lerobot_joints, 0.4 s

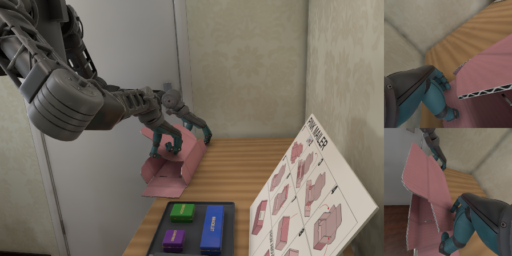R joints 43 42 -85 117 26 -58 48, 377 -46 908, -12 -3 -99, 80 59 -11, 37, tips 15 13 109, 14 86 111, 6 44 74, -10 40 66. L joints 2 29 -19 93 24 -50 6, 512 265 835, -2 1 -100, -97 23 2, 52, tips 16 -6 124, 21 -71 123, 4 -77 123, -12 -82 122. Torso joints 657. Base. Camera 397 -1003 1283, 7 96 -28, 99 -10 -7
{"right_j1.pos": 42.7, "right_j2.pos": 42.5, "right_j3.pos": -84.7, "right_j4.pos": 117.2, "right_j5.pos": 26.3, "right_j6.pos": -58.2, "right_j7.pos": 47.9, "right_grip.pos": 38, "right_thumb_x.pos": 15.4, "right_thumb_y.pos": 13.1, "right_thumb_z.pos": 108.8, "right_index_x.pos": 14.4, "right_index_y.pos": 86.1, "right_index_z.pos": 111.1, "right_middle_x.pos": 6.3, "right_middle_y.pos": 43.6, "right_middle_z.pos": 74.5, "right_ring_x.pos": -9.8, "right_ring_y.pos": 40.3, "right_ring_z.pos": 66.1, "left_j1.pos": 2.1, "left_j2.pos": 28.8, "left_j3.pos": -18.8, "left_j4.pos": 93.3, "left_j5.pos": 24.3, "left_j6.pos": -50.2, "left_j7.pos": 5.9, "left_grip.pos": 55, "left_thumb_x.pos": 15.7, "left_thumb_y.pos": -6.4, "left_thumb_z.pos": 123.7, "left_index_x.pos": 20.8, "left_index_y.pos": -70.7, "left_index_z.pos": 122.7, "left_middle_x.pos": 4.4, "left_middle_y.pos": -76.8, "left_middle_z.pos": 122.9, "left_ring_x.pos": -12.2, "left_ring_y.pos": -82.5, "left_ring_z.pos": 121.7, "t1.pos": 657.5, "forward.pos": 0.0, "left.pos": 0.0, "turn_left.pos": 0.0}

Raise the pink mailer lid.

{"right_j1.pos": 43.6, "right_j2.pos": 42.4, "right_j3.pos": -78.2, "right_j4.pos": 121.8, "right_j5.pos": 27.4, "right_j6.pos": -73.4, "right_j7.pos": 60.6, "right_grip.pos": 36, "right_thumb_x.pos": 15.0, "right_thumb_y.pos": 12.9, "right_thumb_z.pos": 109.0, "right_index_x.pos": 14.5, "right_index_y.pos": 81.3, "right_index_z.pos": 111.1, "right_middle_x.pos": 6.3, "right_middle_y.pos": 43.5, "right_middle_z.pos": 74.5, "right_ring_x.pos": -9.8, "right_ring_y.pos": 40.2, "right_ring_z.pos": 66.2, "left_j1.pos": 1.8, "left_j2.pos": 27.9, "left_j3.pos": -19.7, "left_j4.pos": 90.5, "left_j5.pos": 23.2, "left_j6.pos": -49.4, "left_j7.pos": 5.7, "left_grip.pos": 56, "left_thumb_x.pos": 15.5, "left_thumb_y.pos": -13.2, "left_thumb_z.pos": 123.8, "left_index_x.pos": 20.8, "left_index_y.pos": -80.6, "left_index_z.pos": 125.7, "left_middle_x.pos": 3.5, "left_middle_y.pos": -81.9, "left_middle_z.pos": 125.3, "left_ring_x.pos": -12.2, "left_ring_y.pos": -82.0, "left_ring_z.pos": 121.7, "t1.pos": 656.5, "forward.pos": -0.2, "left.pos": 0.0, "turn_left.pos": 0.0}
